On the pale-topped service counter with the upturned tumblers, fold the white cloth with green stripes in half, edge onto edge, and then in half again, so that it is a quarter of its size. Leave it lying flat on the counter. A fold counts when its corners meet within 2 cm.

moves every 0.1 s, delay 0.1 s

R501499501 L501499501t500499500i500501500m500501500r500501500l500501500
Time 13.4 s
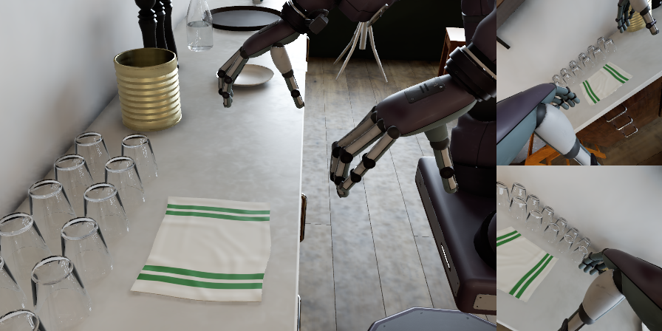C531 R505594457500600500401500511114t515476637i521609641m504609641r487610636l472611618e608526507 L545587377500600500599500489114t515524637i521391641m504391640r487390636l472389618e662535382

L496501505500503501500t500489502i500512500m500512500r500512500l501510503
L488505511499507501500t500488502l501511502
L477510519499513502500t500484501i500511500m500512500r500512500l500514501
L467515526498518503500t500486500i500512500m500512500r500512500l500512500
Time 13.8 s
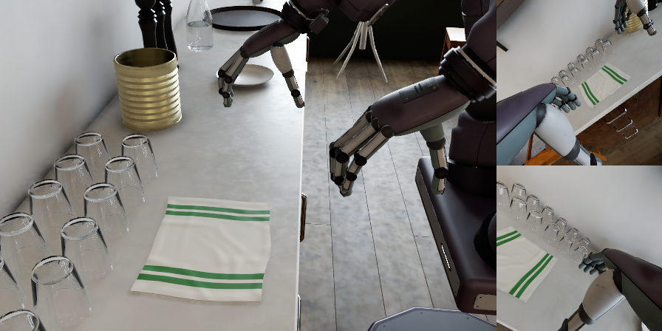C531 R505594457500600500401500511114t515476637i521609641m504609641r487610636l472611618e608526508 L543588379499600500599501485096t515513639i521402641m504402640r487401636l473400621e661534381

L460518531498522504500t500488500i500512500m500512500r500512500l500512500
L457521535498524505500t500488500i500512500m500512500r500512500l500512500
L455521537498525505500t500489500i500512500m500512500r500512500l500512500
L454522537498525505500t500490500i500512500m500512500r500512500l500512500
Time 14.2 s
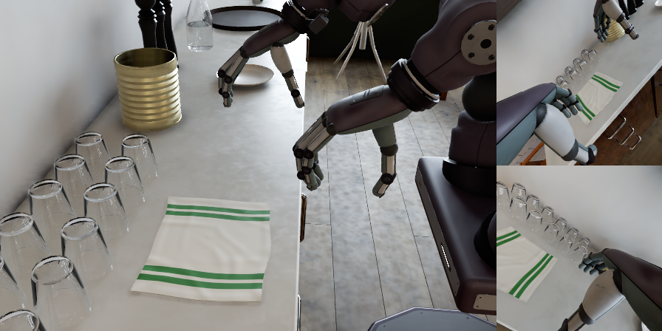C531 R505594457500600500401500511114t515476637i521609641m504609641r487610636l472611618e608526508 L530594388496600498593503462064t515496640i521417641m504417641r488417636l473417621e649531376

L454521537498525505500t500493500i500512500m500512500r500512500l500512500
L454522537498525505500i500511500m500511500r500511500l500505500
L454522537498526505500t500496500i500505500m500505500r500505500l500504500
L454521537498526505500t500495500i500504500m500504500r500503500
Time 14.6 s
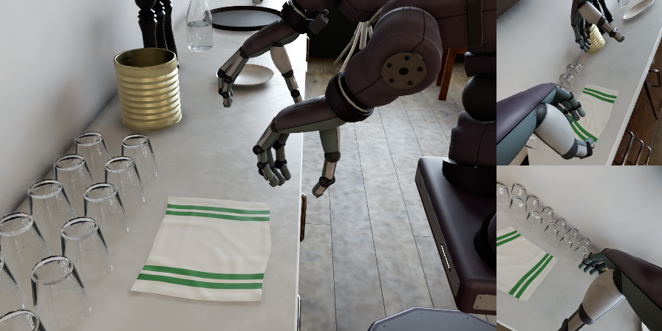C531 R505594457500600500401500511114t515476637i521609641m504609641r487610636l472611618e608526508 L515601400490599498579506438040t515487640i521432641m504432641r487432636l473429621e630529372

L454521537498526505500t500501500i500503499
L454521537498525505500t501487498i499511497m500506498
L454522536498525505500t500494499i500503499m500502499
L454522536498525505500t501484497i500506499m500503499
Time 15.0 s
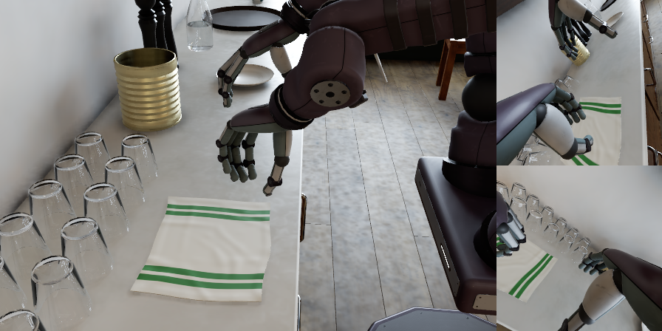C531 R505594457500600500401500511114t515476637i521609641m504609641r487610636l472611618e608526508 L499608411485599499558508419025t516479639i520440639m504437640r488433636l473431621e609528377

L454522536498526505500t499504501i501494502m500497501
L454521536498526505500
L454521536498526505500t499509502
L454521536498526505500i500498500
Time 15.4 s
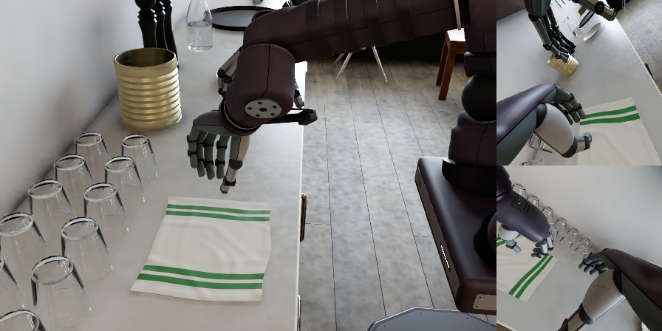C531 R505594457500600500401500511114t515476637i521609641m504609641r487610636l472611618e609526508 L484615422481598501533507406029t515480639i521436641m504435640r488433636l473431621e588532384

L455521535499525505500
L456521534499524505500
L461519530499522505500
L468516525499518504500
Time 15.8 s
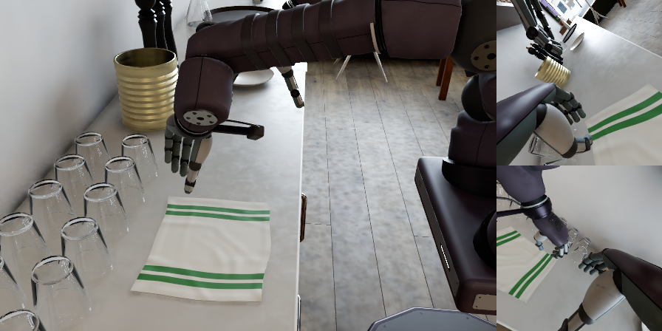C531 R505594457500600500401500511114t515476637i521609641m504609641r487610636l472611618e609526508 L469622434477597505505506400032t515482640i521435640m504435640r488433636l473431621e568542390

L479510518499512503500
L489505510
L496501504500503501500
hold
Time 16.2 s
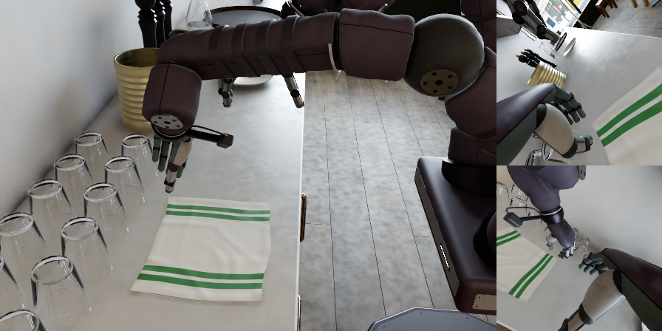C531 R505594457500600500401500511114t515476637i521609641m504609641r487610636l472611618e609526508 L462625439475597507492505400032t515482640i521435640m504435640r488433636l473431621e557551394

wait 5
L502498501
hold
hold
hold
hold
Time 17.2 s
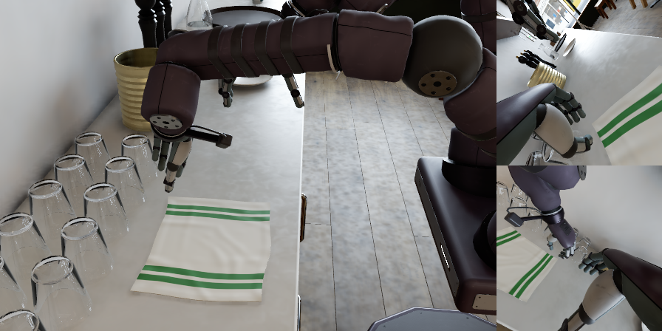C531 R505594457500600500401500511114t515476637i521609641m504609641r487610636l472611618e609526508 L462625439475596508491505401032t515482640i521435640m504435640r488433636l473431621e557552394

L501505500
L501511500
L501517500
L501520500
L501521500
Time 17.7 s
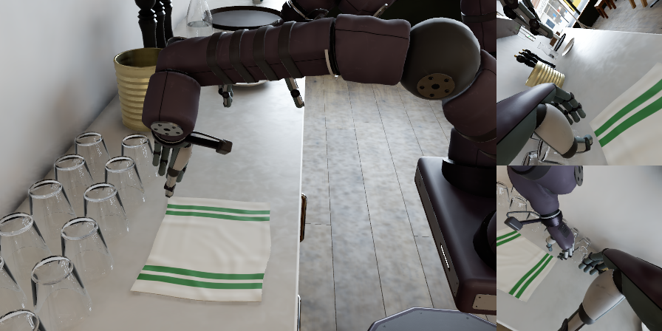C531 R505594457500600500401500511114t515476637i521609641m504609641r487610636l472611618e609526508 L462629439475596508491505401032t515482640i521435640m504435640r488433636l473431621e556552394

L501521500
L501520500
L501518500
hold
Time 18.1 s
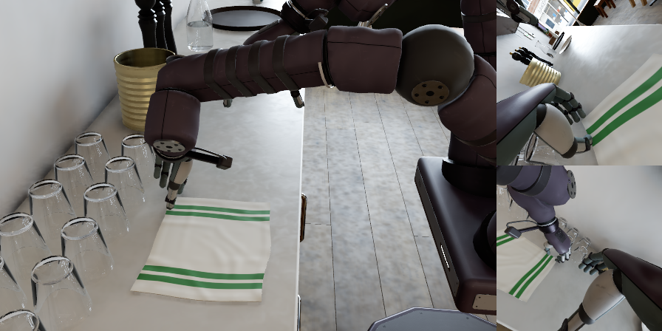C531 R505594457500600500401500511114t515476637i521609641m504609641r487610636l472611618e609526508 L462636439475596508491505401032t515482640i521435640m504435640r488433636l473431621e555554393

L501507500
L501503500
L501503500t501500500
hold
hold
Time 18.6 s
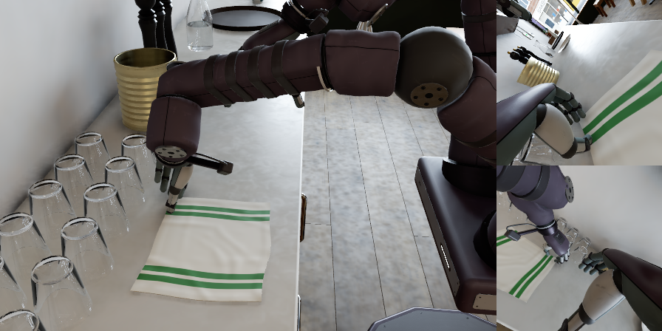C531 R505594457500600500401500511114t515476637i521609641m504609641r487610636l472611618e609526508 L462637439474596507491505401032t514481639i521435640m504435640r488433636l473431621e554555393

L501502499t501495500i500505500m500505500r500505500l500505500
L501502498
L501502497i500505500m500505500r500505500l500505500
L501502497t501496500i500505500m500505500r500505500l500505500
L501502497t501496500i500505500m500505500r500505500l500505500
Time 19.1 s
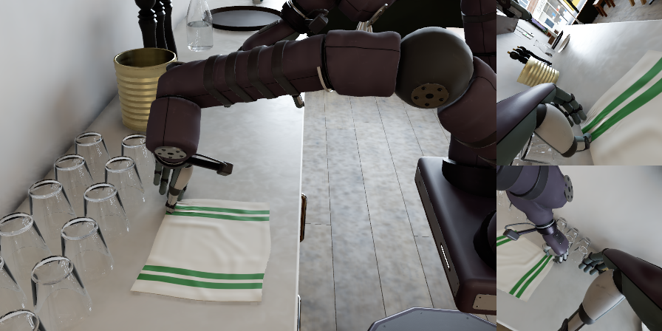C531 R505594457500600500401500511114t515476637i521609641m504609641r487610636l472611618e609526508 L462637438474596507491505401023t514478639i521440640m504440640r488439636l473436621e554555393

L500502496t501496500i500505500m500505500r500505500l500505500
L500502496t501496500i500505500m500505500r500505500l500505500
L501502496t501496500i500505500m500505500r500505500l500505500
L501502496t500496500i500505500m500505500r500505500l500505500
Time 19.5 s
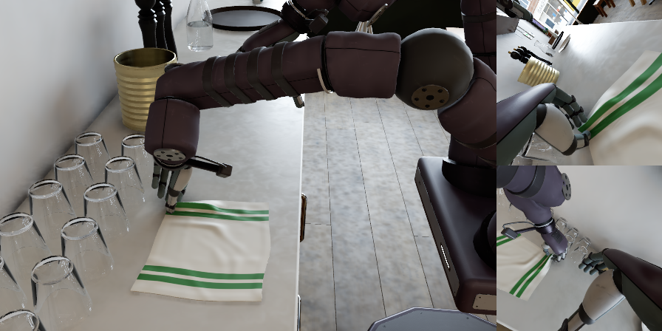C531 R505594457500600500401500511114t515476637i521609641m504609641r487610636l472611618e609526508 L462637437474596507491505401012t515474639i521446640m504447640r487446636l473443621e554555392

L501502496t500496500i500505500m500505500r500505500l500505500
L501502496t500496500i500505500m500505500r500505500l500505500
L501502495t500495500i500505500m500505500r500505500l500506500
L501502495t500495500i500504500m500505500r500506500l500506500
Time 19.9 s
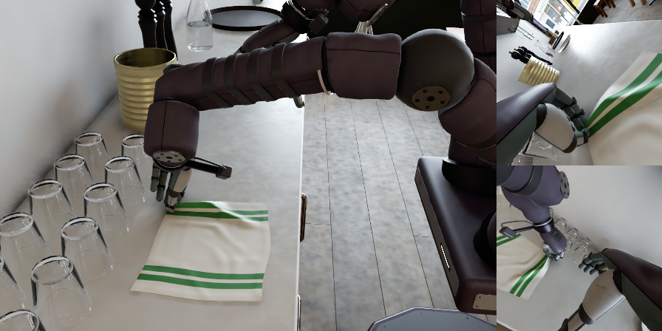C531 R505594457500600500401500511114t515476637i521609641m504609641r487610636l472611618e609526508 L462637436475596508491506401001t515470639i521453640m504453641r487452636l473450621e554555392

L501502495t500495500i500504500m500504500
Lt500494500i500505500
L501501496t500497499i500501499m500502499
L500492493499500500500t501492498i499504498m500504498
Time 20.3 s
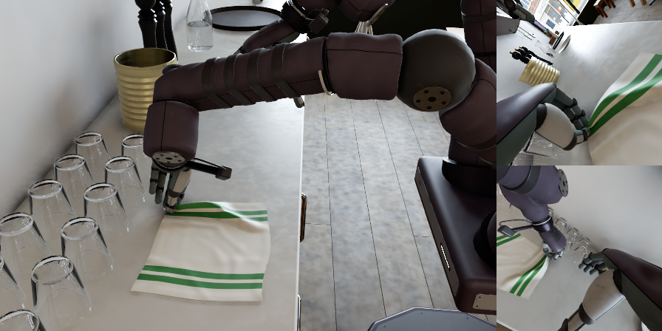C531 R505594457500600500401500511114t515476637i521609641m504609641r487610636l472611618e609526508 L462637435474596508491506401000t515469641i522454642m504456642r487457636l473455621e554555391

L500481489t501489497i499506498
L499468483498500500500i499506498
L499460475t500492498i499505498
L498462465498500500500
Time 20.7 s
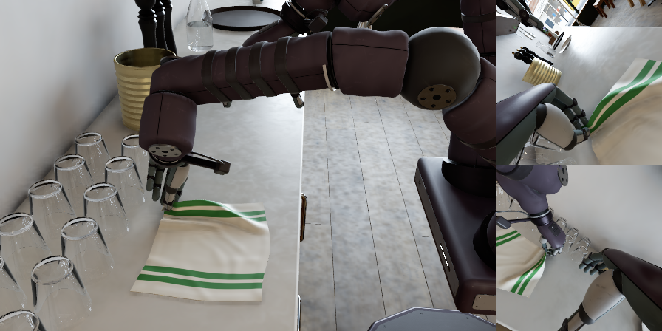C531 R505594457500600500401500511114t515476637i521609641m504609641r487610636l472611618e609526508 L461631431475596507491505401000t515468640i522454642m504457641r487457636l473455621e556554390

R501500500 L497470455498500500500
L496481449497500500500
L497491446497500500500
L497498452
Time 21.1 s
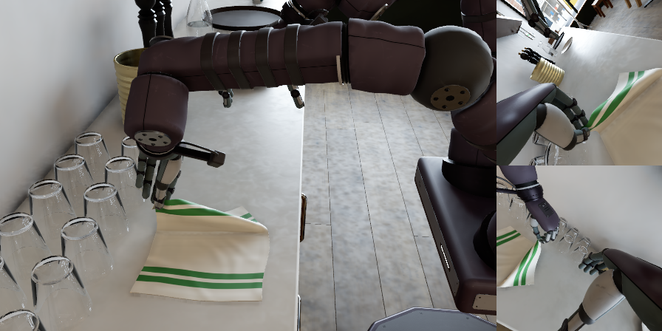C531 R505594457500600500401500511114t515476637i521609641m504609641r487610636l472611618e609526508 L460623417475597504491502400000t515468640i521454642m504457641r487457636l473455621e557553387

L498502460498500500500
L499502475
hold
hold
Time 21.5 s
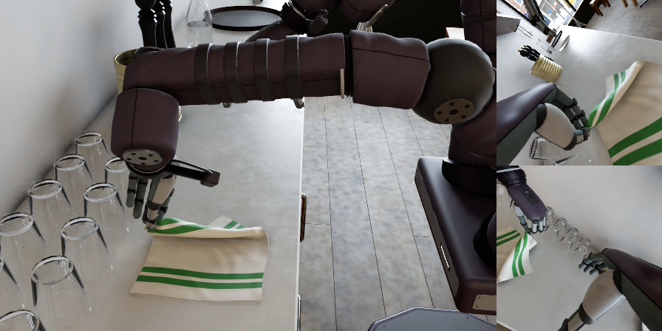C531 R504594457500600500401500511114t515476637i521609641m504609641r487610636l472611618e609526508 L459623405475597503491501400000t515468640i521454642m504457641r487457636l473455621e557555383

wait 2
R501499501
L501500499
L501503490
L500509480
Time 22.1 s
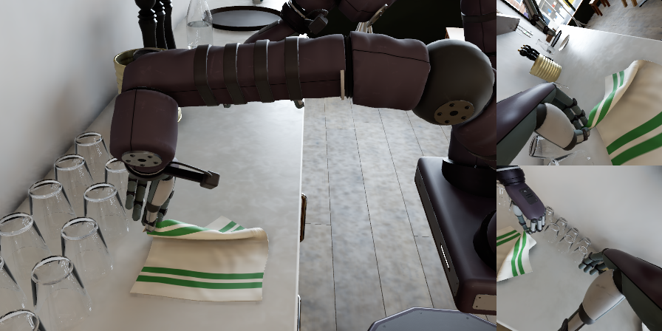C531 R504594457500600500401500511114t515476637i521609641m504609641r487610636l472611618e609526508 L459623404475597503491500400000t515468640i521454642m504457641r487457636l473455621e556556383

L499516474
L499522474
L500526479
L500526485
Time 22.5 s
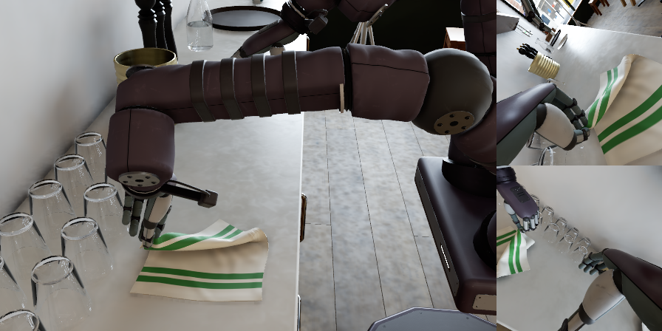C531 R504594457500600500401500511114t515476637i521609641m504609641r487610636l472611618e609526508 L459627397475597503491500400000t515468640i521454642m504457641r487457636l473455621e555558380

L501518491
L501510496
hold
hold
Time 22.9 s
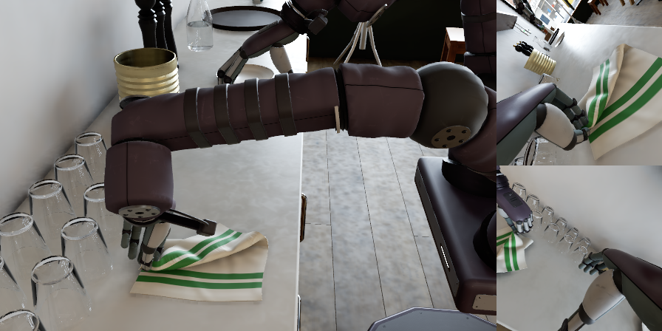C531 R504594457500600500401500511114t515476637i521609641m504609641r487610636l472611618e609526508 L458634393475597503491500400000t515468640i521454642m504457641r487457636l473455621e554561378

hold
hold
Lt500494498i499503498m500500499r500498500l500498500
Lt500502499i500494499m500491500r499490501l499490501
L501498501t500510499i500485499m500486499r500485500l500485500
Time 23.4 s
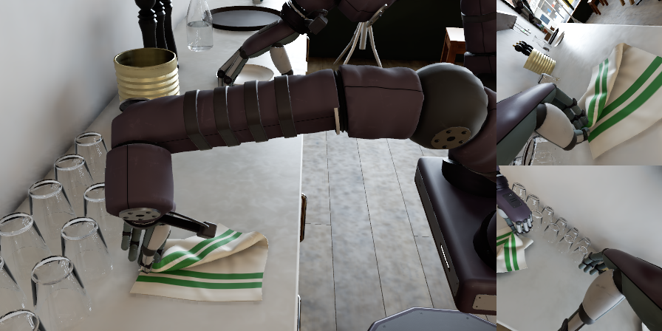C531 R504594457500600500401500511114t515476637i521609641m504609641r487610636l472611618e609526508 L458635393475597503491500400000t515468640i521454641m504457641r487457636l473454621e554561378

Lt500513500i500483500m500482500r500481500l500482500
Lm500487500
Ll500493499
hold
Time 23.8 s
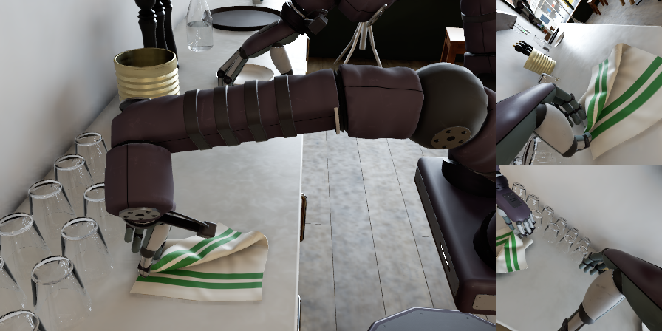C531 R504594457500600500401500511114t515476637i521609641m504609641r487610636l472611618e609526508 L458635393475597502491500400026t515479640i521437641m504438640r487437636l472435621e554561378

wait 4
L501498501
L501497501
L501496501
L501490501
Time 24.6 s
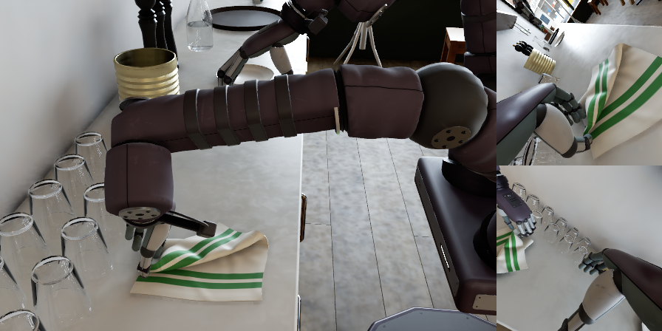C531 R504594457500600500401500511114t515476637i521609641m504609641r487610636l472611618e609526508 L458634393475597502491500400030t515481640i521436641m504436640r487435636l472433620e554561378

L502482500
L505472503
L510465507
L519467516500499497500
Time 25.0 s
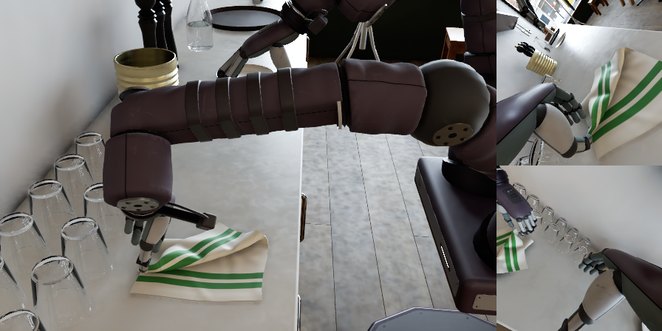C531 R504594457500600500401500511114t515476637i521609641m504609641r487610636l472611618e609526508 L459630393475597503491500400030t515481640i521436641m504436640r487435636l472433620e555560378

L531477525499497492500
L540489533499496488500
L546497538499496487500e521474512
L547501539499496487500e521476512
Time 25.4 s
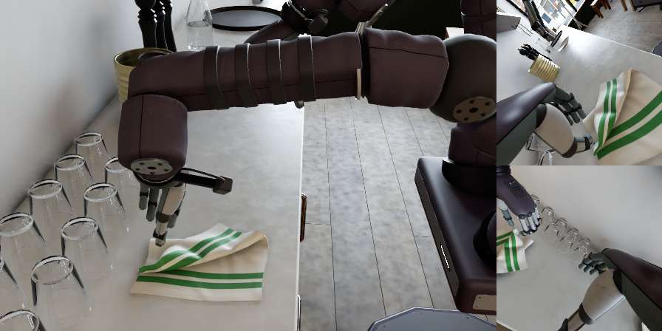C531 R504594457500600500401500511114t515476637i521609641m504609641r487610636l472611618e609526508 L466622399481598502493500400030t515481640i521436641m504436640r487435636l472433620e561552380

L546503538499496487500e520478511
L542503534500497489500
L534503527500498491500
L524501519500498494500
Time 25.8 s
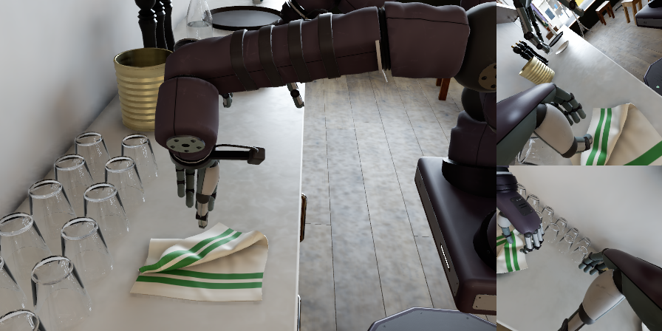C531 R504594457500600500401500511114t515476637i521609641m504609641r487610636l472611618e609526508 L481623411494600500498500400030t515480640i521436641m504436640r487435636l472433620e567544383

L514500511500499496500
hold
hold
hold
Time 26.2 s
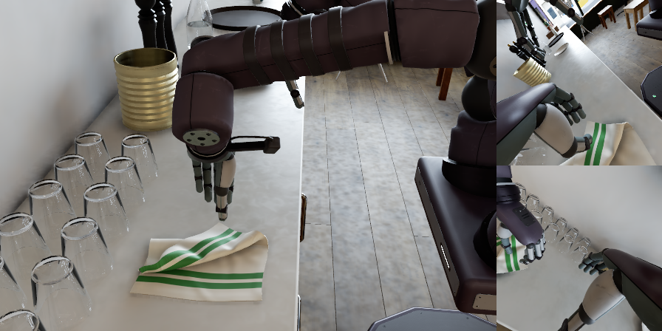C531 R504594457500600500401500511114t515476637i521609641m504609641r487610636l472611618e608526507 L487624416500600500499500400030t515481640i521436641m504436640r487435636l472433620e570542384

hold
hold
L500506501500498500500
L498513501500497500500
L497519501500496500500
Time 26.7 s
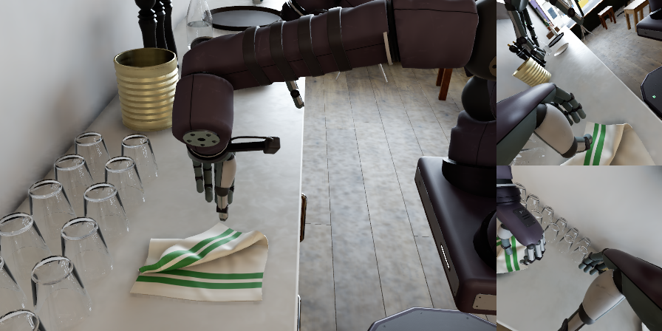C531 R504594457500600500401500511114t515476637i521609641m504609641r487610636l472611618e609526508 L487625416500600500500500400030t515481640i521436641m504436640r487435636l472433620e570542384

L497522502500495500500
L496522502500495501500
L497522502500495500500
L497521501500495500500
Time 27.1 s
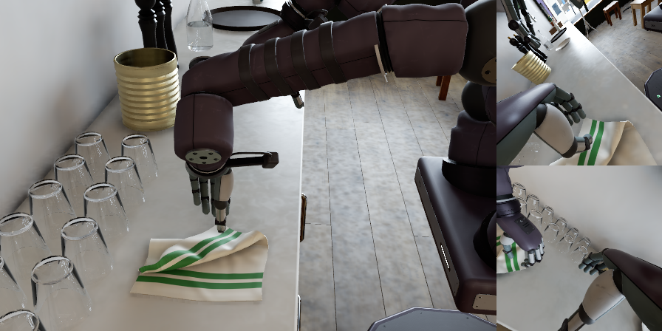C531 R504594457500600500401500511114t515476637i521609641m504609641r487610636l472611618e609526508 L486632417500600500505500400030t515481640i521436641m504436640r487435636l472433620e568544384

L497520501500495500500
L498513501
hold
L500502501
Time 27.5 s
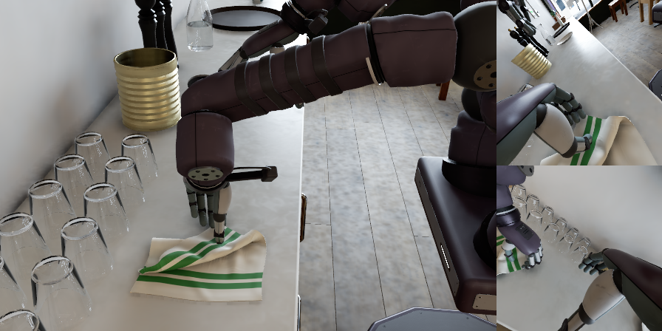C531 R504594457500600500401500511114t515476637i521609641m504609641r487610636l472611618e609526508 L485637417500600500510500400029t515480640i521436641m504436640r487435636l472433620e566545384

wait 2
Lt500498500i500502500m500501500r500502499
L502502499t500495500i500505500m500505500r500506499l500504500
L502502498t500495500i500505500
L502502497t500495500i500505500m500505500r500505500l500504500
